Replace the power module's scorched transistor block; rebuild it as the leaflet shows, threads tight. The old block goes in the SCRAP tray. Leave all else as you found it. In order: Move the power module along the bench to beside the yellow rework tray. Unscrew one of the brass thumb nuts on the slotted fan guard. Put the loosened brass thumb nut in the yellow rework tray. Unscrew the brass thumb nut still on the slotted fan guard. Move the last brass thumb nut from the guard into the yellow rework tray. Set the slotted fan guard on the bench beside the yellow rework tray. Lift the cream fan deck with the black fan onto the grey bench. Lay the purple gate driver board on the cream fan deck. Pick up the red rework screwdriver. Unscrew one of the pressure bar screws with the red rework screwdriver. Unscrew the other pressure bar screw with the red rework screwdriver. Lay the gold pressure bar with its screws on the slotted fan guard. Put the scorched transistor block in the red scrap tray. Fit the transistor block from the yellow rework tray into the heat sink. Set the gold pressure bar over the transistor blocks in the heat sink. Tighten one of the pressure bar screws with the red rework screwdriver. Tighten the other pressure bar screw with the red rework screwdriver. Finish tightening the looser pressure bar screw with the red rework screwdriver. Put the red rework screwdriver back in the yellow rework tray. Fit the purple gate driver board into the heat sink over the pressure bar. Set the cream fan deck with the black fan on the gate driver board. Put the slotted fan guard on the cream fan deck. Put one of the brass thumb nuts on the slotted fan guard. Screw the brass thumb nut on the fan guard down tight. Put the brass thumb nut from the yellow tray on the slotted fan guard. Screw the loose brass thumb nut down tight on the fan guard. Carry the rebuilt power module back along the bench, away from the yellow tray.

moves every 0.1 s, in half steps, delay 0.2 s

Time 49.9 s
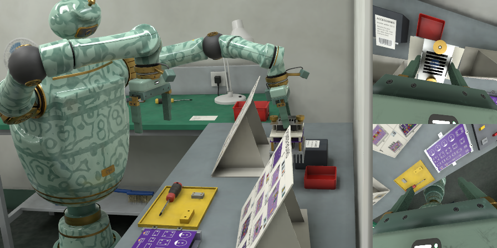C516 R471599605500600500443500418110e404548575 L569628680519598495477500403066e517572742

B509485507
B508486507
B508486507
B507487506
B506489506
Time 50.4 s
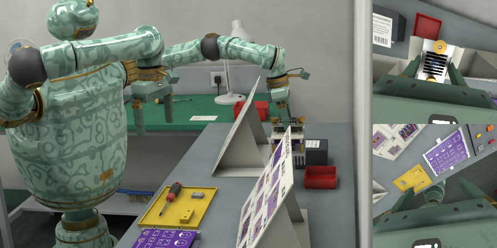C516 R472599598500600500445500416110e407548567 L569628676520598496480500402066e515572737

B506490505
B506491504
B504492504
B503494503
B502496502
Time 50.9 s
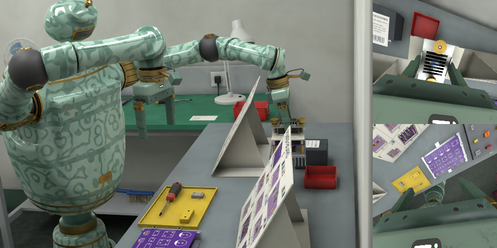C516 R474599593500600500447500415110e409548560 L569628673520598496482500402066e513572732

hold
hold
hold
hold
hold
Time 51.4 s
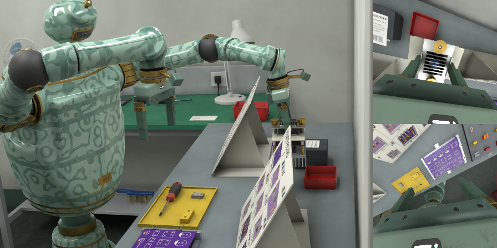C516 R474599591500600500448500415110e409548558 L569629672520598496483500402066e513572731

E507501
E529503
E561507
E590511
E603512
E594511
E566508
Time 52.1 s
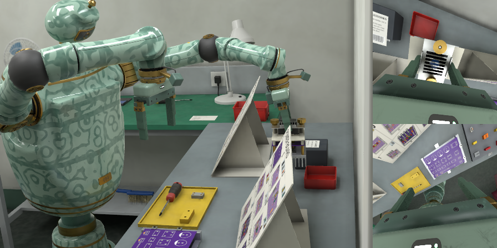C516 R474599591500600500448500415110e409548558 L568628672520598496483500402066e513572731

hold
hold
hold
hold
hold
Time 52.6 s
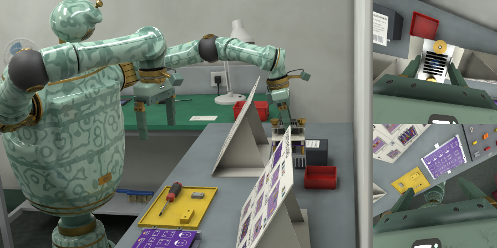C516 R474599591500600500448500415110e409548558 L568628672520598496483500402066e513572731

hold
L474488501
L450488501
L426488498
L412486497500502500500
L400488497
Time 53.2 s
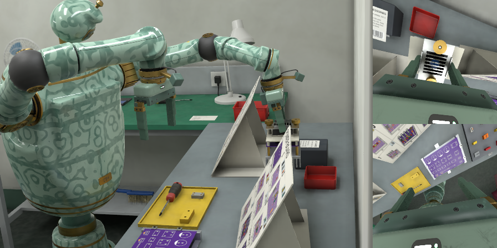C516 R474599591500600500448500415110e409548558 L562629672520598497483500401066e512572734

L400492499500502500500
L402502499
L410512499500502500500
L430528500
L454542500
